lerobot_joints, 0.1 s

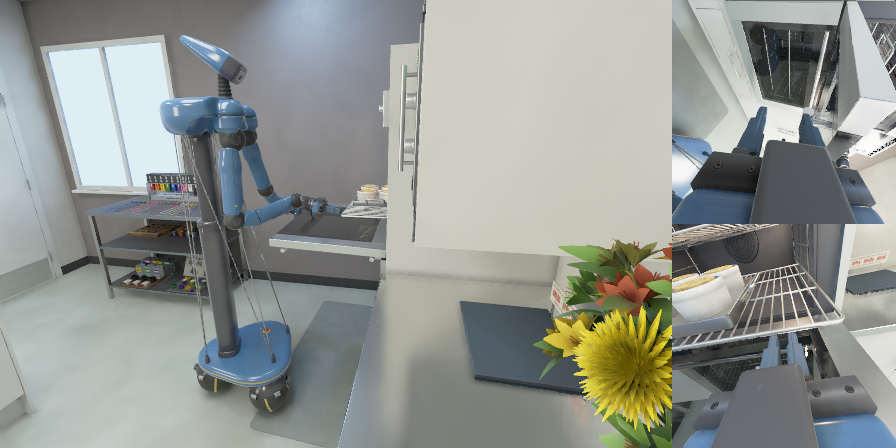R joints -24 -11 116 -60 -51 60, 535 -160 223, 92 -33 -20, -34 -94 0, 14. L joints 66 18 47 65 -98 -36, 400 467 3, 69 -65 -32, 17 -28 94, 47. Torso joints 830. Base. Camera 358 -1762 663, 10 95 -30, 99 -11 -2
{"right_j1.pos": -23.7, "right_j2.pos": -11.2, "right_j3.pos": 116.0, "right_j4.pos": -60.1, "right_j5.pos": -50.7, "right_j6.pos": 59.6, "right_grip.pos": 15, "left_j1.pos": 65.7, "left_j2.pos": 18.1, "left_j3.pos": 46.7, "left_j4.pos": 64.5, "left_j5.pos": -97.5, "left_j6.pos": -35.6, "left_grip.pos": 50, "t1.pos": 830.0, "forward.pos": 0.0, "left.pos": 0.0, "turn_left.pos": 0.0}

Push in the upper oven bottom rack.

{"right_j1.pos": -23.7, "right_j2.pos": -11.2, "right_j3.pos": 116.0, "right_j4.pos": -60.1, "right_j5.pos": -50.7, "right_j6.pos": 59.5, "right_grip.pos": 15, "left_j1.pos": 67.0, "left_j2.pos": 12.4, "left_j3.pos": 46.5, "left_j4.pos": 72.9, "left_j5.pos": -103.4, "left_j6.pos": -37.4, "left_grip.pos": 50, "t1.pos": 830.0, "forward.pos": 0.2, "left.pos": 0.2, "turn_left.pos": 0.0}
